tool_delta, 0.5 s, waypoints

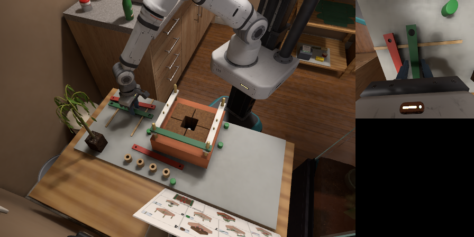R -213 758 586, 0 100 0, -37 0 -93, 32. Camera 797, -1 82 57, 100 1 0

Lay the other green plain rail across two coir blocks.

R500500510500501501468
